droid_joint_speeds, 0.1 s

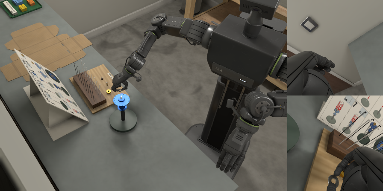R joints -48 58 31 125 28 -66 63, 345 -481 49, 0 0 -100, 77 -64 0, 8, tips 15 24 91, 15 52 92, 5 37 55, -9 35 48, -18 34 44. L joints 129 43 -113 107 85 -68 64, 546 158 347, 0 0 -100, -100 0 0, 81, tips 13 10 103, 18 -89 104, 3 -90 105, -11 -90 102, -24 -88 86. Torso joints 784. Base. Camera 1061 201 1155, -52 -39 -76, -60 80 0

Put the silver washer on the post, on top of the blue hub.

[0.14, 0.38, 0.25, 0.21, 0.49, -0.30, -0.15, 1.00, 0.000, 0.000, 0.000, 0.000, 0.000, 0.000, 0.000, 0.000, 0.000, 0.000, 0.000, 0.000, 0.000, 0.000, 0.000, -0.01, 0.01, -0.01, 0.02, -0.02, 0.01, 0.02, 0.00, 0.000, 0.000, 0.000, 0.000, 0.000, 0.000, 0.000, 0.000, 0.000, 0.000, 0.000, 0.000, 0.000, 0.000, 0.000, 0.009, 0.000, 0.000, 0.00]
